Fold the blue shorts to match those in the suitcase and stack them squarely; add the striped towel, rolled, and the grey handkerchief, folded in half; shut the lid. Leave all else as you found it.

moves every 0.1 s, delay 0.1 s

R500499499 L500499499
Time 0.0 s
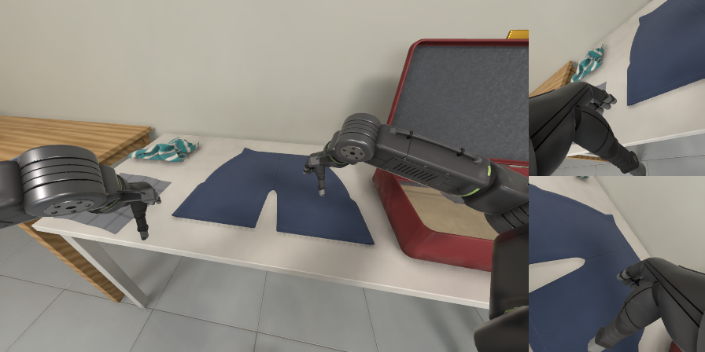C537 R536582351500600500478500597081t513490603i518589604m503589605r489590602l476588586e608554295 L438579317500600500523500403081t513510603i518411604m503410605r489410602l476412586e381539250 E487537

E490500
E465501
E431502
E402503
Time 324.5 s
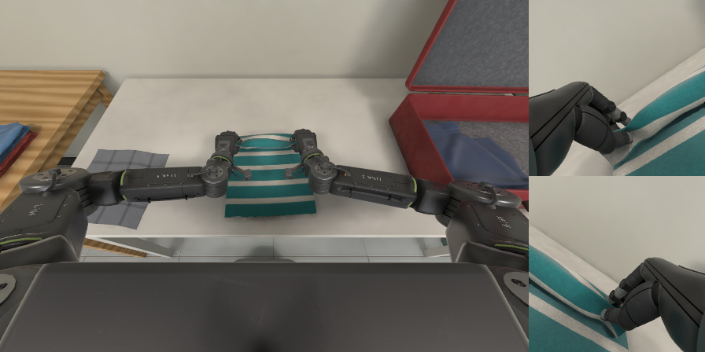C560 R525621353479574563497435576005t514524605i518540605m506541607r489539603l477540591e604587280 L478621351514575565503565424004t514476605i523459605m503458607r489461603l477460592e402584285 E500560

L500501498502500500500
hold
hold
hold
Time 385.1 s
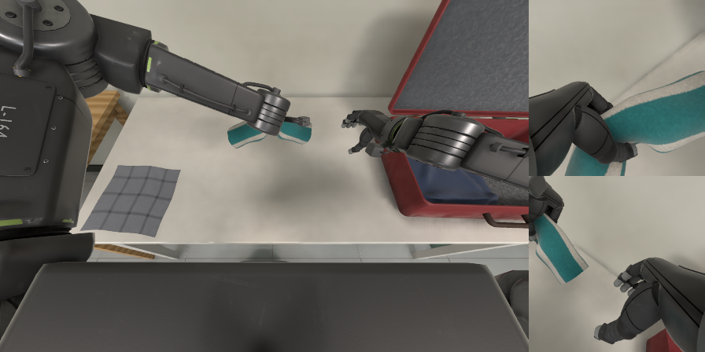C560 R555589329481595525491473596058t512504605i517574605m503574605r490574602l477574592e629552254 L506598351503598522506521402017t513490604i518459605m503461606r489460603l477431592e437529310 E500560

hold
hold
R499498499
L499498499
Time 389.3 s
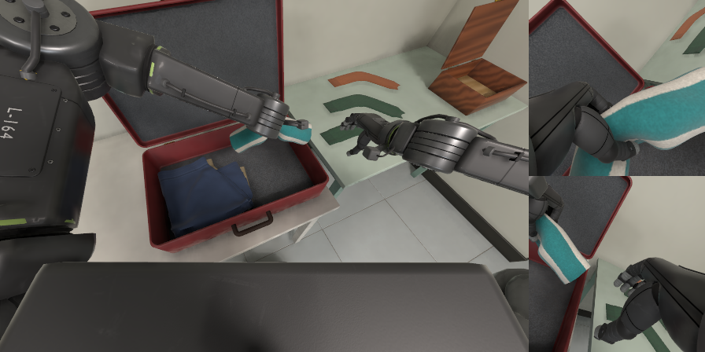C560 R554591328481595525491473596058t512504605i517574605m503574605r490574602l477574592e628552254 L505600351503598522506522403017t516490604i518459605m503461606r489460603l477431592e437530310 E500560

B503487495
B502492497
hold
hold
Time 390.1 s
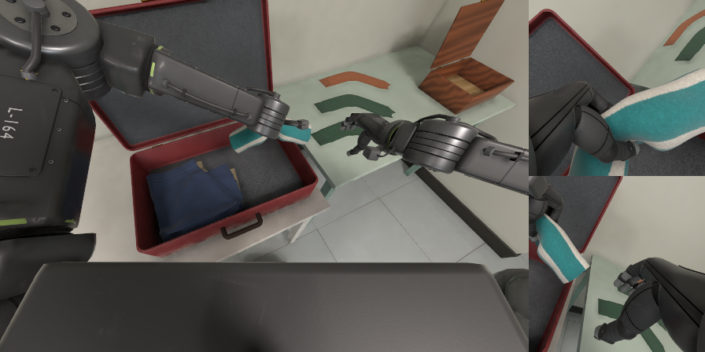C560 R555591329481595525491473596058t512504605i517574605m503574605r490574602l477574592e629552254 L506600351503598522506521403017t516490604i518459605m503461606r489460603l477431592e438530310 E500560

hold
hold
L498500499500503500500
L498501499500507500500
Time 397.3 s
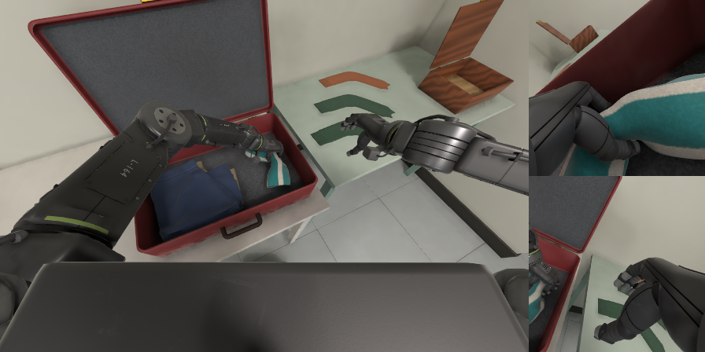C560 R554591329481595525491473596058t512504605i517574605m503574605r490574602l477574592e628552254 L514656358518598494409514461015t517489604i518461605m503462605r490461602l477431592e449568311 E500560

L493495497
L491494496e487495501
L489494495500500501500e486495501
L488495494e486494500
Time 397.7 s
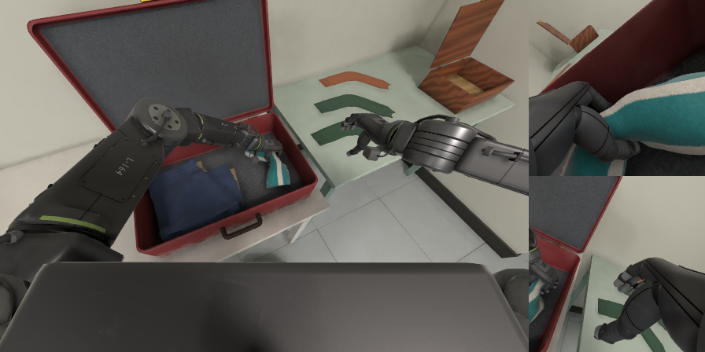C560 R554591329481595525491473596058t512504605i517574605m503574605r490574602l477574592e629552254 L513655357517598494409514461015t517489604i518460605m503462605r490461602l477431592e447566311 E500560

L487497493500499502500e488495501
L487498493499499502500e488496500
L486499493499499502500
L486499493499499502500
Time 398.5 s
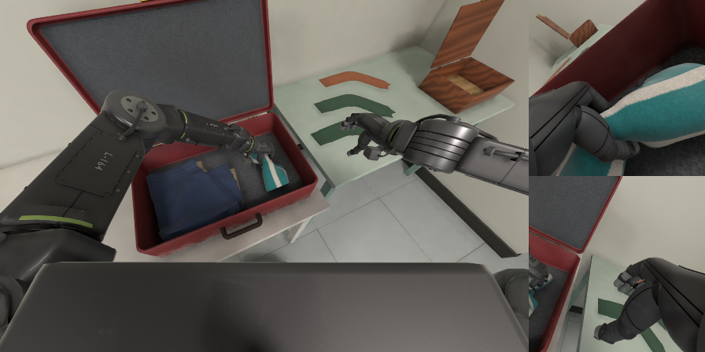C560 R555591329481595525491473596058t512504605i517574605m503574605r490574602l477574592e629552254 L505654354514599494410510459015t516489604i518461605m503462605r490461602l477431592e438563311 E500560

L491503495499499502500
L493503496
L495502497499500501500
hold
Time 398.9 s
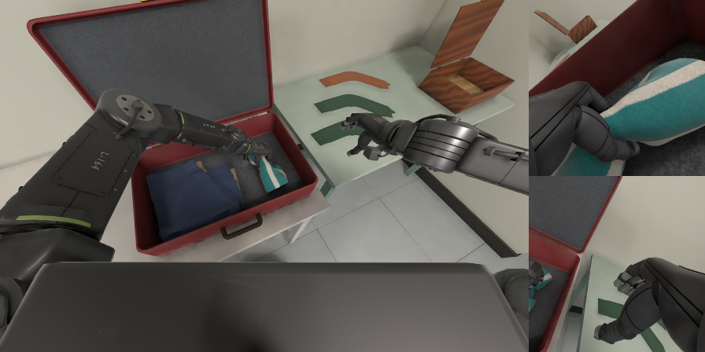C560 R555591329481595525491473596058t512504605i517574605m503574605r490574602l477574592e629552254 L502655352512599493410508457015t516489604i518461605m503462605r490461602l477431592e437562311 E500560

hold
L499499499
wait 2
L499497499501500499500
L498493498502500498500
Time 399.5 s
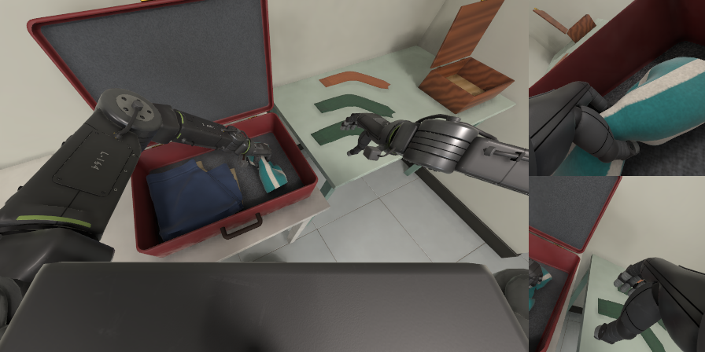C560 R555591329481595525491473596058t512504605i517574605m503574605r490574602l477574592e629552254 L502656352512599492410507457015t516489604i518461605m503462605r490461602l477431592e437562311 E500560

L497490498503500497500
L497486498503500495500
L497484498503500494500
L498483498504501493500
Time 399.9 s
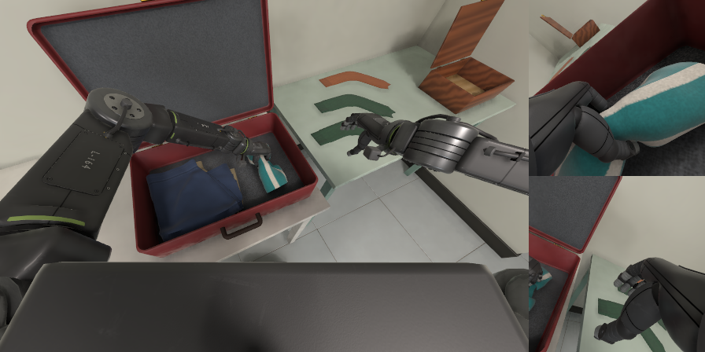C560 R555591329481595525491473596058t512504605i517574605m503574605r490574602l477574592e629552254 L501653352515599495410512457015t516489604i518461605m503462605r490461602l477431592e433561310 E500560

L498483498505501492500
L498483498505500491500
L498484498505500491500
L498486498505500492500
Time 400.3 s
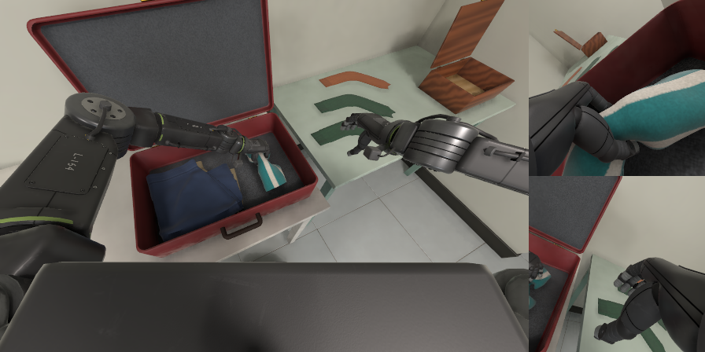C560 R555591329481595525491473596058t512504605i517574605m503574605r490574602l477574592e629552254 L501647351524597500412521458015t516489604i518460605m503462606r490461602l477431592e426562308 E500560

L498488499505500493500
L498491499
L499494499502500496500
L499497499501500498500
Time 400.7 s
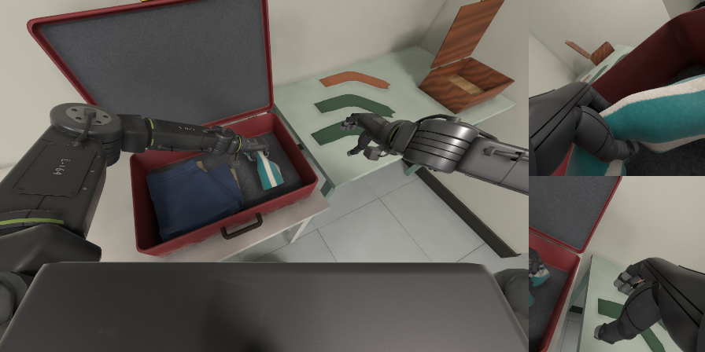C560 R555591329481595525491473596058t512504605i517574605m503574605r490574602l477574592e629552254 L501644352530595505413529460015t516489604i518460605m503462606r490461602l477431592e420564306 E500560

hold
hold
L500501499
L501503500499501501500
L503507500498501502500
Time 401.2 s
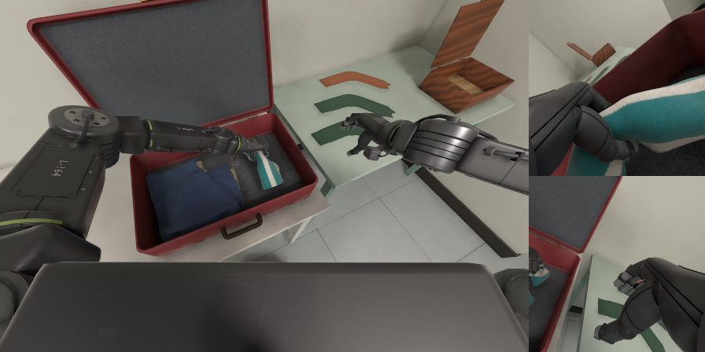C560 R555591329481595525491473596058t512504605i517574605m503574605r490574602l477574592e629552254 L501644352531595505414530460015t516489604i518460605m503462606r490461602l477431592e419565305 E500560

L504509501498501503500
L505511501497501503500
L505511502497502504500
L506511502497502504500
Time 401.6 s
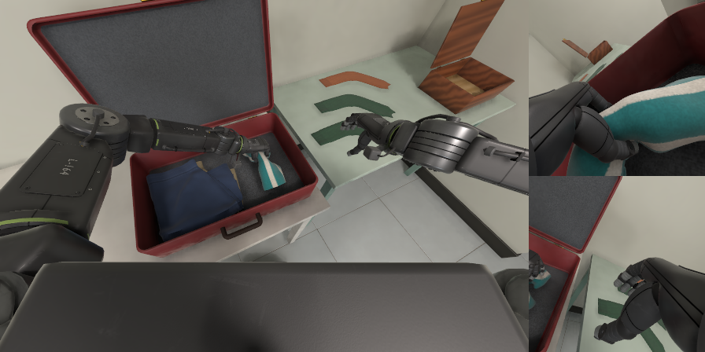C560 R555591329481595525491473596058t512504605i517574605m503574605r490574602l477574592e629552254 L502647352528596502412527460015t516489604i518460605m503462606r490461602l477431592e423565307 E500560

L507511503497501505500
L508511502496500505500
L507511502496500506500
L505510502497500507500
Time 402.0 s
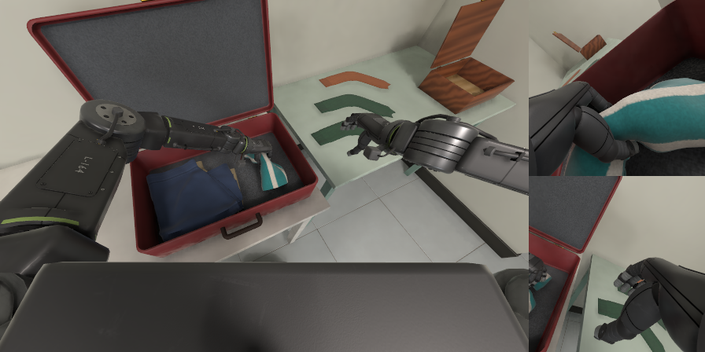C560 R555591329481595525491473596058t512504605i517574605m503574605r490574602l477574592e629552254 L504651353524597498411521460015t516489604i518460605m503462605r490461602l477431592e430565309 E500560

L503509502497500507500
L502508501497500507500
L501506500498500506500
L500504500
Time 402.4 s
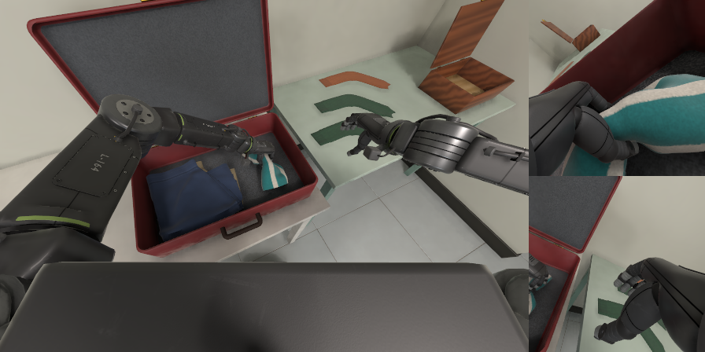C560 R555591329481595525491473596058t512504605i517574605m503574605r490574602l477574592e629552254 L506654354517598494410513459015t515489604i518461604m503462605r490461602l477431592e437564311 E500560

hold
hold
hold
hold
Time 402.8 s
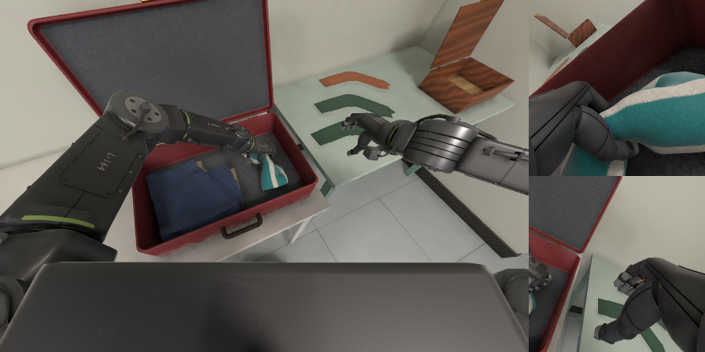C560 R555591329481595525491473596058t512504605i517574605m503574605r490574602l477574592e629552254 L506655354513599493409509459014t515489604i518461604m504463605r490461602l477431592e440563311 E500560

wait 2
L496499498t498490500i500499500m500496501r499495502l500498500e496500499
L494495497499500501500t497503502i501477505m499475505r497475505l500493499e494497500
L492485496t497517500i501456502m499456502r499456502l500485496e489489501
L493476496500500500500t498520498i500457498m500459499r499462499l500484494
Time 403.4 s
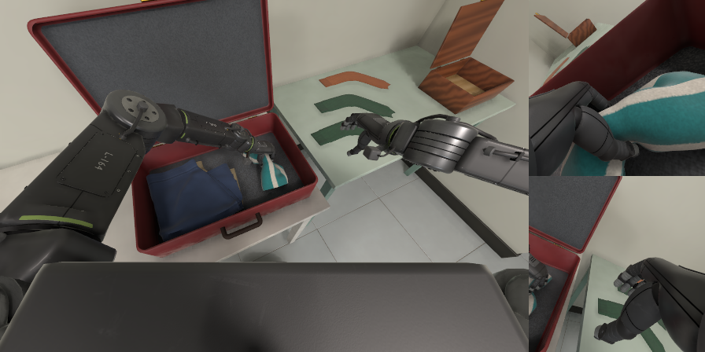C560 R555591329481595525491473596058t512504605i517574605m503574605r490574602l477574592e629552254 L505654353513599493409509459033t514492606i518447608m503447609r487445607l477425591e439563311 E500560

L495468496501499499500t500517496i499470494m501475496r500475496l500491496
L496466497502498498500t500507498i499488497m501487497r501490497l500496498
L497465498503497498500r502494498
L498466498503497498500i500499500
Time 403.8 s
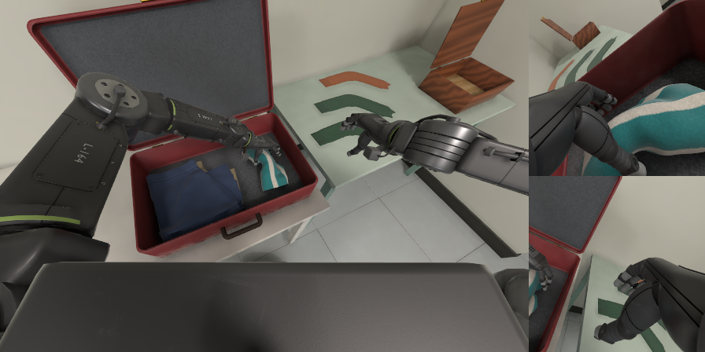C560 R555591329481595525491473596058t512504605i517574605m503574605r490574602l477574592e629552254 L503645353514599494410510458081t513511603i518411604m503412606r488413603l476413586e434555311 E500560

L498467498503496498500r501498499
L497469498503495499500
L497470496502491499500
L496471495502487500500
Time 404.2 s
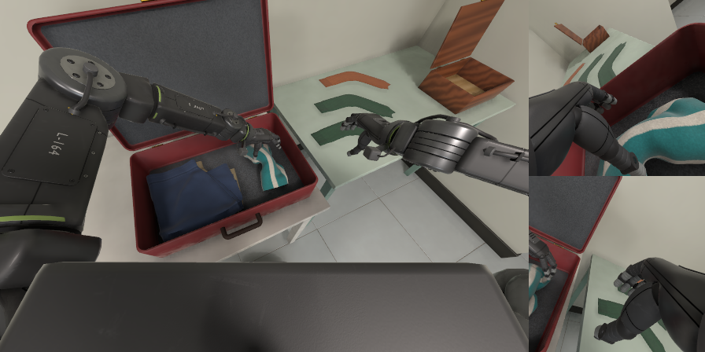C560 R555591329481595525491473596058t512504605i517574605m503574605r490574602l477574592e629552254 L503634352515599499412513454081t512511603i518411604m504410605r489410602l476412586e431546311 E500560

L494473493502484501500
L493473491502482501500i500499500
L491474489502481501500
L490475487502481501500
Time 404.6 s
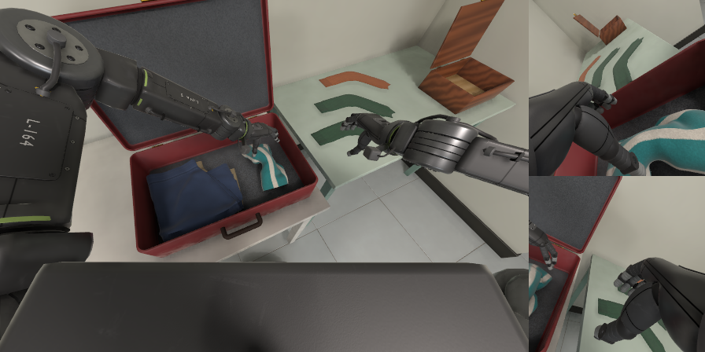C560 R555591329481595525491473596058t512504605i517574605m503574605r490574602l477574592e629552254 L502626351515599504422514439081t512511603i518411604m504410605r489410602l476412586e430535310 E500560

L489476485502481501500e497472492
L488477484502482501500e494476491
L487477482502482502500e490481491
L486478480502482502500e487486491
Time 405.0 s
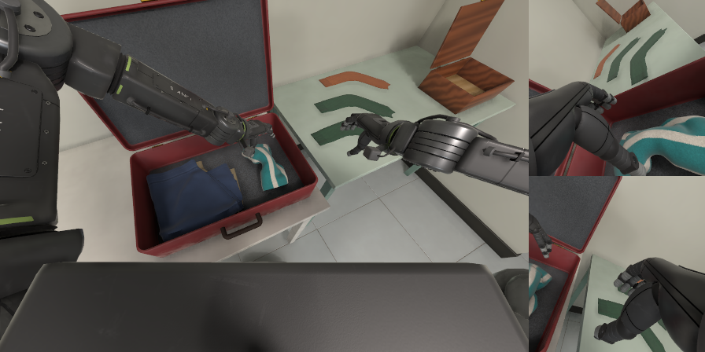C560 R555591329481595525491473596058t512504605i517574605m503574605r490574602l477574592e629552254 L498618347513599509436515425081t512511603i518411604m504410605r489410602l476412586e428526307 E500560

L485479478502481502500e484492492
L484480477502482501500e482496492
L484482478501483501500e482500493
L486485480501485501500e484505495
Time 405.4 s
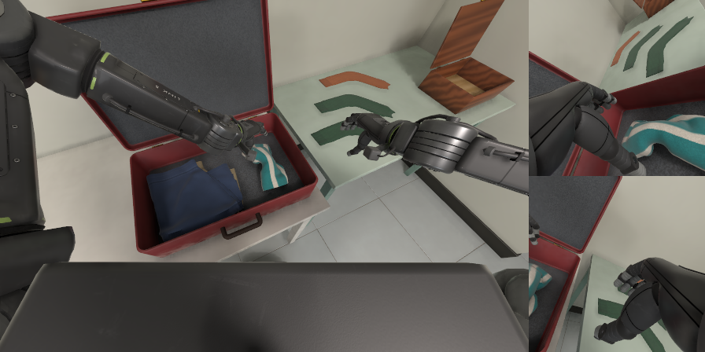C560 R555591329481595525491473596058t512504605i517574605m503574605r490574602l477574592e629552254 L494611340509599514453517413081t512511603i518411604m504410605r489410602l476412586e423522304 E500560

L489488483501488501500e485506496
L491491487501491501500e488507497
hold
R499499499 L497497495500497501500
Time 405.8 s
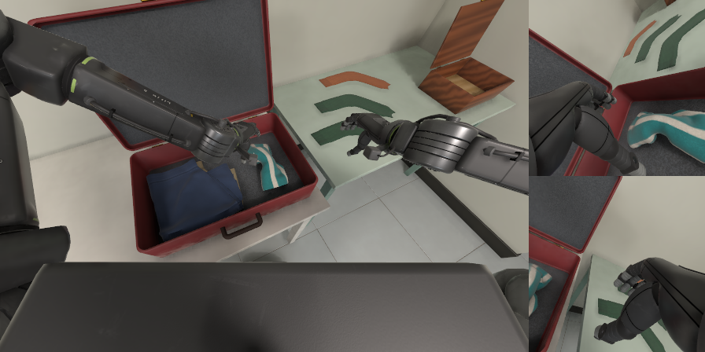C560 R555591329481595525491473596058t512504605i517574605m503574605r490574602l477574592e629552254 L490607335506599516465517408081t512511603i518411604m504410605r489410602l476412586e418523302 E500560

hold
hold
hold
hold
Li500499500
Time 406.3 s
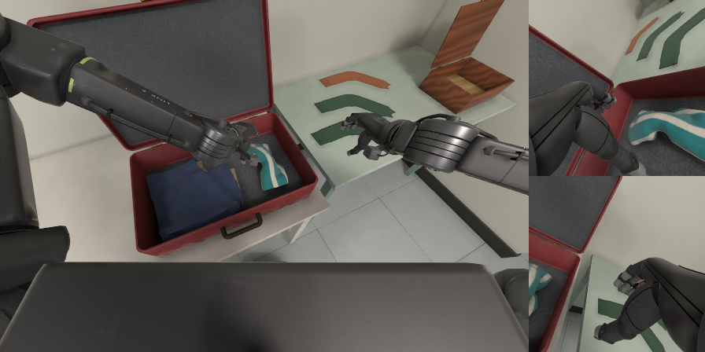C560 R555591329481595525491473596058t512504605i517574605m503574605r490574602l477574592e629552254 L490607335505599516466517407081t512511603i518411604m504410605r489410602l476412586e418524302 E500560

Lt500505498i500493497m500496498r500498499
Lt498513493i500486492m500489494r500493496l500496497
Lt500517489i500483488m500483489r500487492l500492494
Lt501515488i500486488m500484488r500486491l498486488
Li500492492r500487490l498485486
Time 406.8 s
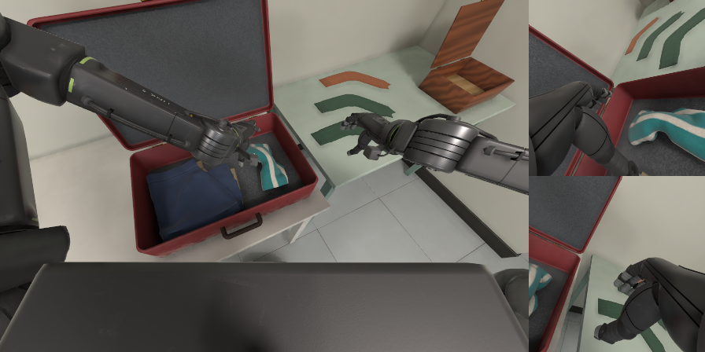C560 R555591329481595525491473596058t512504605i517574605m503574605r490574602l477574592e629552254 L490607335505599516466517407081t512526595i518396596m503396597r489400596l476408583e418524302 E500560

hold
Lr500495496l499495494
hold
Rt501499500i500502500
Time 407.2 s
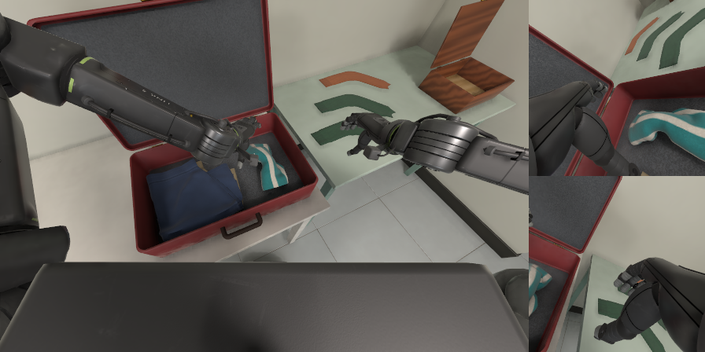C560 R555591329481595525491473596058t512504605i517574605m503574605r490574602l477574592e629552254 L490607335505599516466517407081t513531589i518390590m503390591r489389588l474395569e418524302 E500560

Rt500491500i500512498m500506500r500503500l499502499
Rt500479495i500524492m500517496r500513498l499508497
Rt499472489i500528488m500526492r500525493l498517492
Rt499476486i500523487m500525489r500527489l498526483
Rt500485488m500516492r500522488l498522482
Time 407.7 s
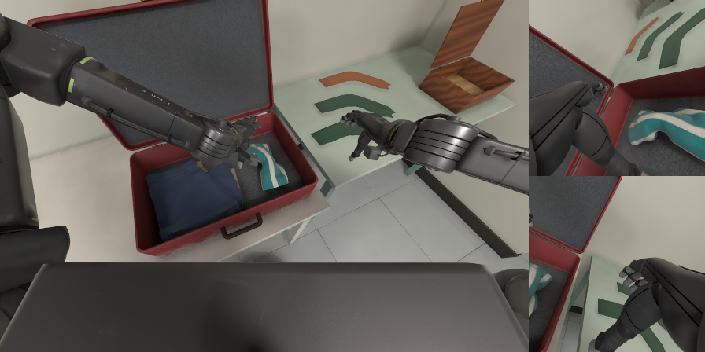C560 R555591329481595525491473596081t512484601i518597598m503591601r489588600l476582589e629552254 L490607335505599516466517407081t513531589i518390590m503390591r489389588l474394569e418524302 E500560

Rt501494494m500511493
Rt501498497r500506496
Rl499503496
R497500499500498499500r500501499 L499500501500501500500
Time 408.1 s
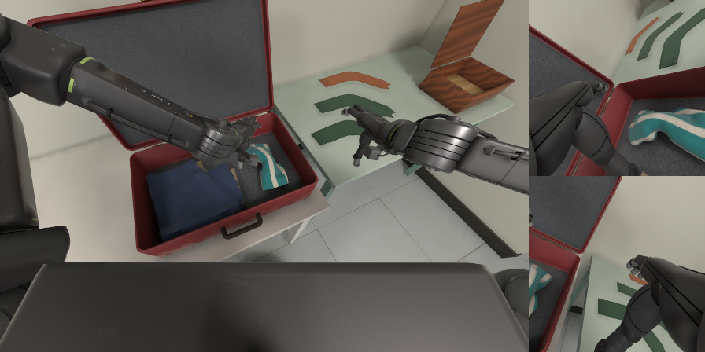C560 R555591329481595525491473596081t512469589i518610590m503610591r489610588l475603573e629552254 L490607335505599516466517407081t513531589i518390590m503390591r489389588l474394569e418524302 E500560

R492502498499495499500 L499501504500502500500e495506500
R487505498499490498500 L499502509500504500500e492511500
R481508498498486497500 L500504513500506500500e488514500
R477510498497482496500 L500505515500508501500e489515500
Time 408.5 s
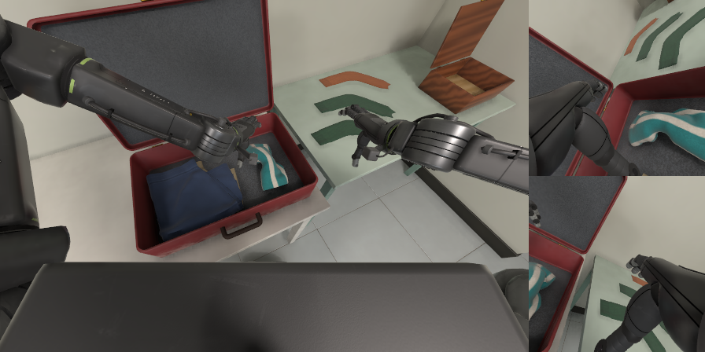C560 R553592329481595523487474596081t513469589i518610590m503611591r489611588l474603572e628552255 L490607336505599516464516408081t513531589i518390590m503390591r489389588l474394569e417525302 E500560

R475511498497481495500 L500506517500509501500e493516501
R475512497497480495500 L500506517500509501500e495514501
R475512498497480495500 L500507517500509501500e496511501
R475513498497480495500 L500507516500509501500e497510501
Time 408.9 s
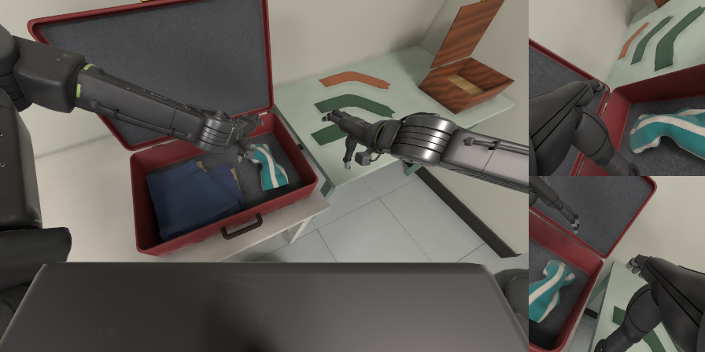C560 R546596328482597516467478592081t513469589i518610590m503611591r489611588l474604572e627554261 L490610341505599515456515412081t513531589i518390590m503390591r489389588l474394569e414530302 E500560

R476513498497480495500 L500508516500509501500e499510502
R477514499497480495500 L501508515500509501500e502508503
R478514499496480495500l500502498 L501508515500509501500e502509503
R478514500496480496500 L501509514500509501500e502508503
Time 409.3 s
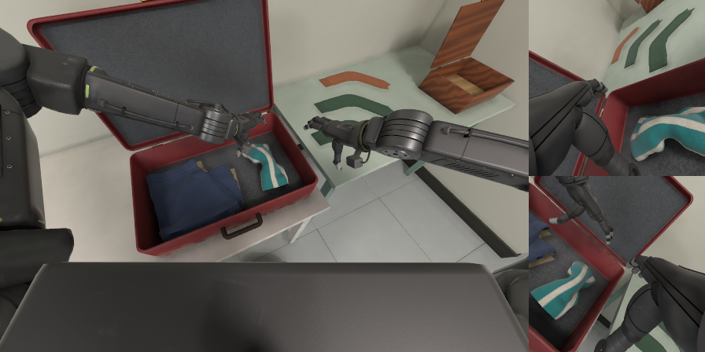C560 R538600327484598509446484582081t513469589i518610590m503611591r489611588l474604572e624556268 L491612347505599514447514416081t513531589i518390590m503390591r489389588l474394569e414533303 E500560

R478514500497480496500 L500509514500509501500e505508504
R479515500497479496500 L500510513500509501500e505508504
R479515500497479495500 L500510513500509502500e505508504
R480515501497480495500 L501510512500509502500e508507505
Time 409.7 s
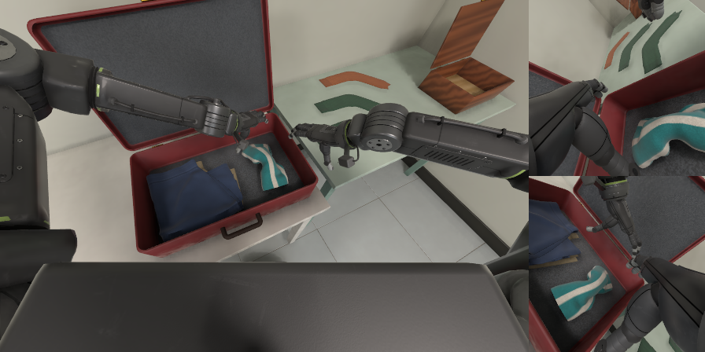C560 R532605327488599501428491569081t513469589i518610590m503611591r489611588l474605570e620557276 L491615352505599512438513422081t513531589i518390590m503390591r489389588l474394569e415535304 E500560

R481516501497480495500 L501510512500509501500e509505505
R482516502497480496500 L501511511499508501500e512504506
R483516502497480496500 L501511511499508501500e513503506
R483516502498480497500 L501511510500506501500e513504506
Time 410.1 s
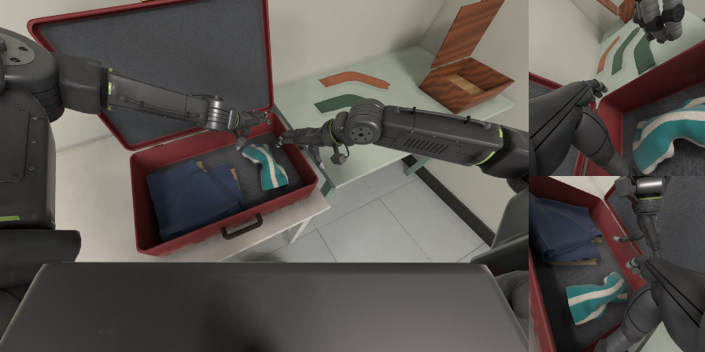C560 R526611328494600496414497551081t513469589i518610590m503611591r489611588l474605569e614558284 L492619356504599511431511429081t513531589i518390590m503390591r489389588l474394569e418537305 E500560

R483517502498479497500 L501511510500505502500e514503506
R484518502498479498500 L501513509500504502500e514505506
R484519503498479498500 L501513509500504502500e514506506
R485519503499479498500 L501514508500504502500e515506506
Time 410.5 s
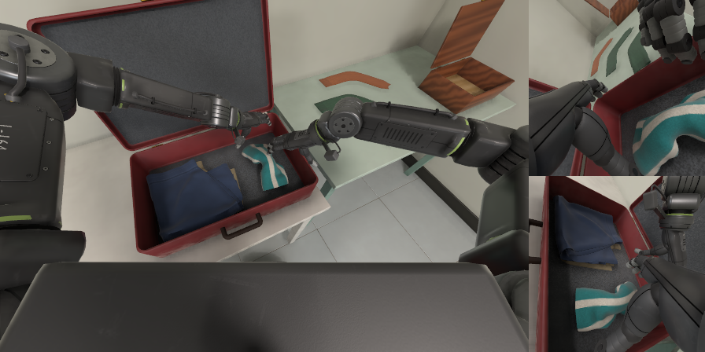C560 R521616329499600492404502530081t513469589i518610590m503611591r489611588l474605569e607561290 L492623359503599510426509433081t513531589i518390590m503390591r489389588l474394569e422537307 E500560

R485519503499479498500 L501515508500504502500e516506506
R486520503499480498500 L501515508500504502500e518505506
R486520504499480498500 L502516508500504502500
R487520504499479498500 L501517507500504502500
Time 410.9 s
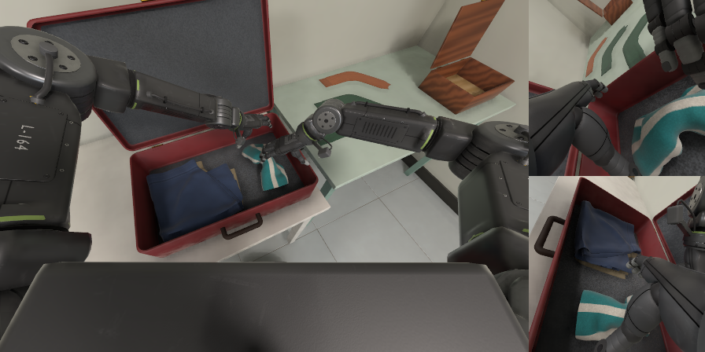C560 R516623330504600491400504506081t513469589i518610590m503611591r489611588l474605569e600565296 L492628362502600509423507437081t513531589i518390590m503390591r489389588l474394569e426539309 E500560

R487521505499479499500 L502517506500503502500
R488520504499480499500 L502516506501503502500e523504505
R489519504499482499500e479509507 L501515505501503502500e513513504
R491516503499485498500e482506507 L501513504500503502500e503518502
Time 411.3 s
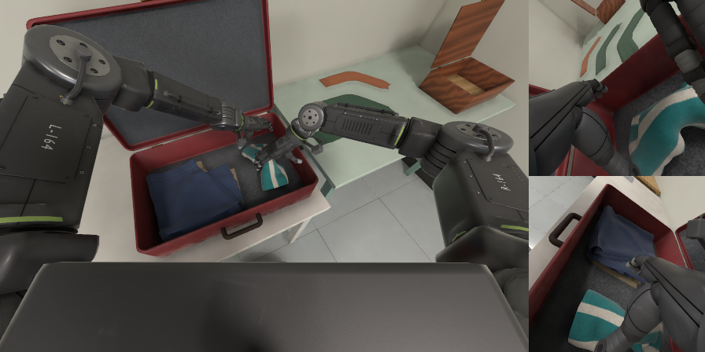C560 R512630332507599490402506483081t513469589i518610590m503611591r489611588l474605569e591569301 L493634365500600509420505440081t513531589i518390590m503390591r489389588l474394569e434540311 E500560

R493513503499488498500e478507508 L500511501e496520501
R495508502500491499500 L500507499
R497504501500495499500 L500503498500501500500
hold
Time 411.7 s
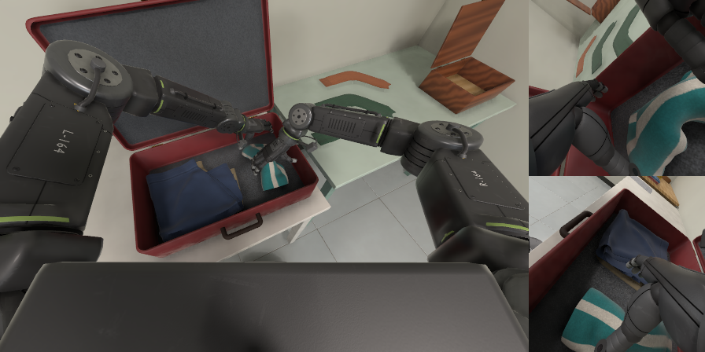C560 R510634333510599490405507469081t513469589i518610590m503611591r489611588l474605569e584571303 L493637366498600509419504442081t513531589i518390590m503390591r489389588l474394569e434545311 E500560

hold
hold
hold
hold
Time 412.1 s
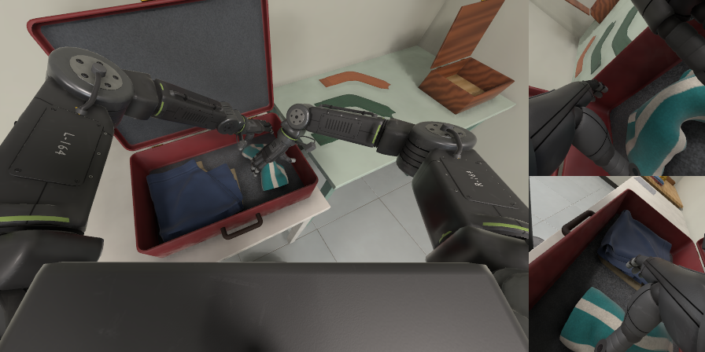C560 R510635333511599491406507467081t513469589i518610590m503611591r489611588l474605569e583572304 L493638366498600509418504442081t513531589i518390590m503390591r489389588l474394569e433546311 E500560

hold
hold
R501500499 L502499497
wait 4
R500503498500500501500 L500503496
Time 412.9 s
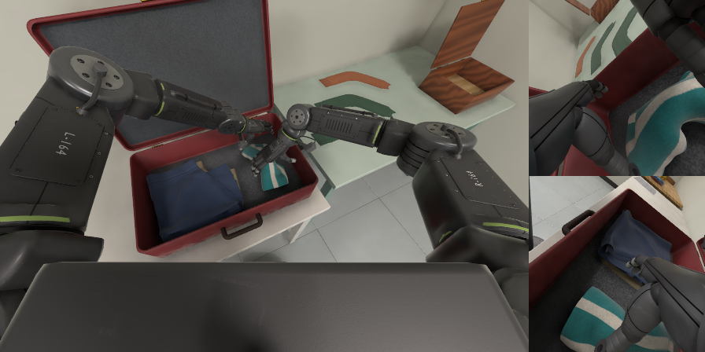C560 R510635333511599491406507467081t513469589i518610590m503611591r489611588l474605569e583572303 L493638366498600509418504442081t513531589i518390590m503390591r489389588l474394569e434546311 E500560

R500508498 L500508496
R501514498500499501500e498506498 L501513497500501501500e496521499
R501519497500499502500e495512498 L501517497499501501500e492530498
R501522497499499502500 L500519498499501501500e491534496
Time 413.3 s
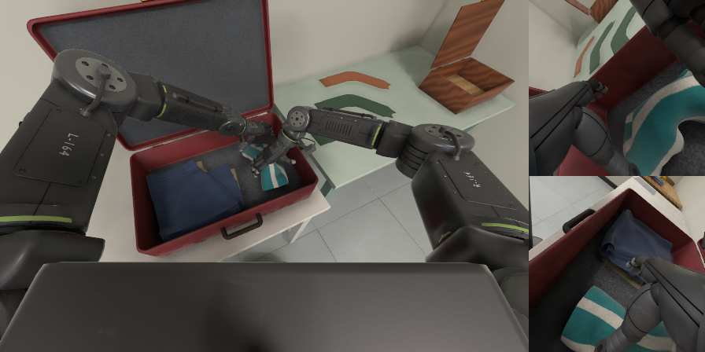C560 R510637333510599491406506467081t513469589i518610590m503611591r489611588l474605569e583573303 L493640366498600509418504443081t513531589i518390590m503390591r489389588l474394569e434548311 E500560

R500524497499499502500 L499521498e494534496
R501525497499499502500 L499521498499501501500e496534495
R501524497500499502500 L499521498
R501524497500499502500 L500521498
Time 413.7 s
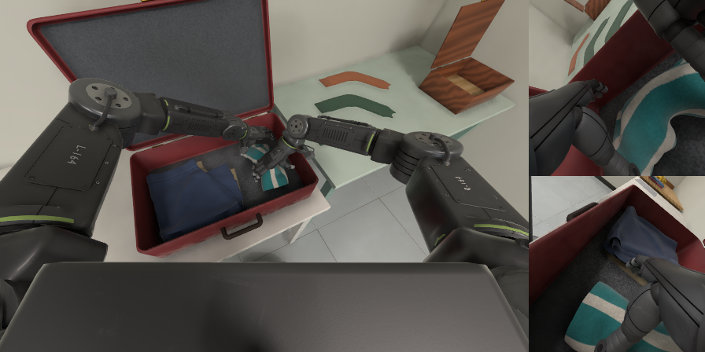C560 R510645332508599489406504466081t513469589i518610590m503611591r489611588l474605569e581577302 L494647366497600507417502444081t513531589i518390590m503390591r489389588l474394569e432558310 E500560

R501524497500499502500 L500521498500501500500
R501522497500499502500 L500519498500501500500
R501520497500499502500 L500517498499501501500
R501515498 L500514498
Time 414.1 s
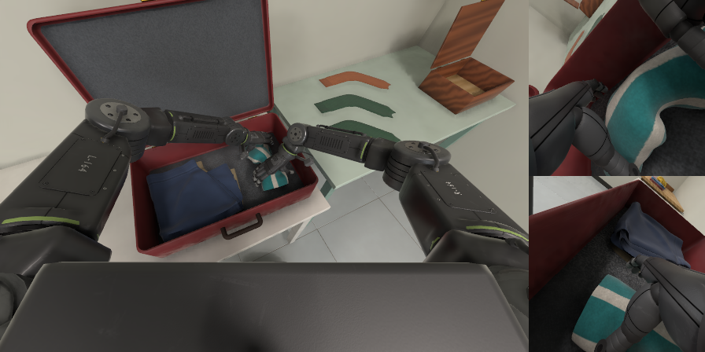C560 R511653332506599489407502464081t513469589i518610590m503611591r489611588l474605569e579582300 L493654366497600507417501445081t513531589i518390590m503390591r489389588l474394569e432566309 E500560

R500512498 L500510498
R500507498500500501500
L500502498
hold
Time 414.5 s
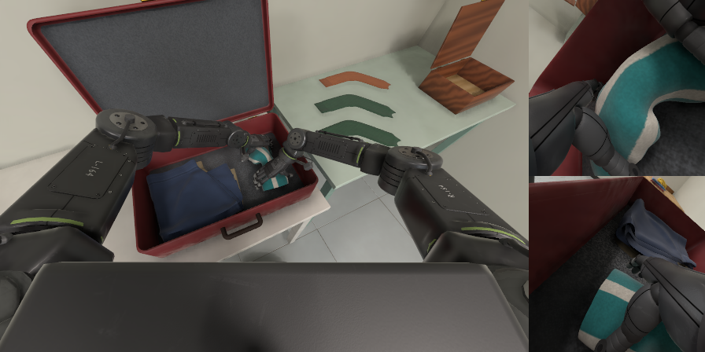C560 R511657331504599489407500464081t513469589i518610590m503611591r489611588l474605569e578585299 L493658366496600506417500445081t513531589i518390590m503390591r489389588l474394569e433570308 E500560

hold
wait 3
L500499499
hold
hold
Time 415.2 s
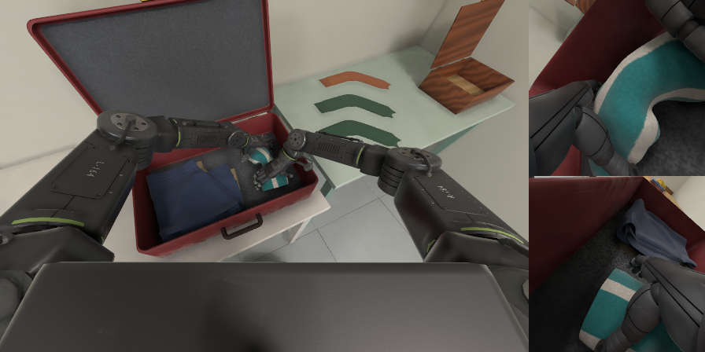C560 R511658331504599489407500464081t513469589i518610590m503611591r489611588l474605569e578585299 L493658366496600506417500445081t513531589i518390590m503390591r489389588l474394569e434570308 E500560

hold
Rt500502503i500497503m500497503r500497503l501498502 Lt500497503i500503503m500503503r500504503l501502503
Rt500508507i500492507m500491507r500491507l502494507 Lt500492507i500509507m500509507r500509507l502507508
Rt500511509i500488509m500488509r500488509l502491509 Lt500489509i500513509m500512509r500513509l502510511
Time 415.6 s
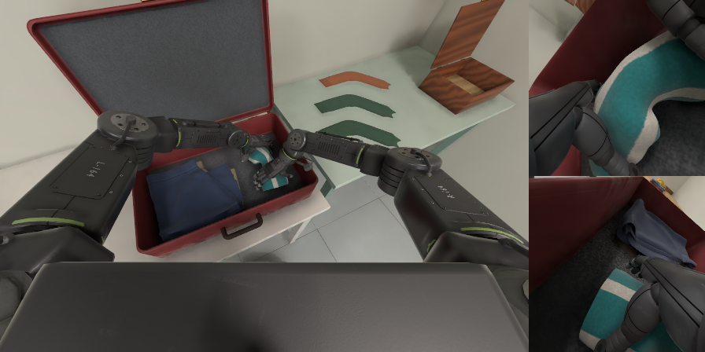C560 R511658331504599489407500464081t513470590i518608591m503609592r489609589l475604571e578585299 L493658366496600506417500445081t513530591i518392592m503391593r489391590l474396571e434571308 E500560

Rt500509507i500487509m500488509r500488509l501492508 Lt500491507i500514509m500513509r500513509l501510510
Rt500506504i500487508m500488508r500488508l501490508 Lt500494504i500512508m500513508r500512507l501511509
Rt500504502i500487506m500487505r500487505l500490508 Lt500496502i500512506m500513505r500512505l501510507
Rt500505502i500486504m500486502r500486503l500490507 Lt500495502i500513504m501514503r500512502l501510506
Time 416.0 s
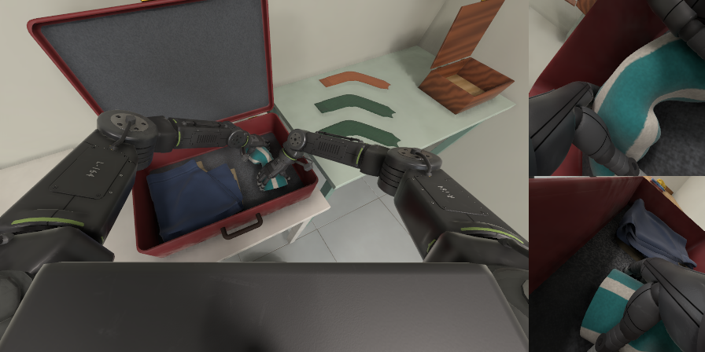C560 R511658331504599489407500464081t513481599i518593603m503594604r489594601l476592582e578585299 L493658366496600506417500445081t513519599i518408603m502406604r489407601l476409584e434570308 E500560

Rt500506503i500489502m500488501r500488501l500491505 Lt500493503i500511502m501513501r500510501l500510505
Rt500507504i500491501m500489501r500488500l501492504 Lt500492504i500509501m500511501r500512500
Rt500507503i500489500m500487500r500489500l501492503 Lt500491503i500512500m500512500r500512500l500507503
Rt500511503i500489500m500488500r500488500l500498501 Lt500489502i500512500m500512500r500512500l500509502
